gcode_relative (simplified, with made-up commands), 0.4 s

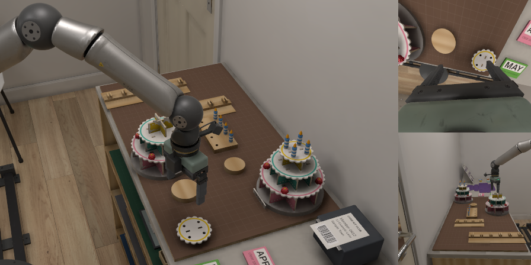R 585 -335 113, -1 1 -100, 32 -95 -1, 104. Base. Camera 268 -1200 1004, 30 73 -62, 93 -37 1

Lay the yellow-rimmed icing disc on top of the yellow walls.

G91 G1 X-4.3 Y-62.4 Z-44.2 A0.2 B-0.2 C-16.8 S104.1
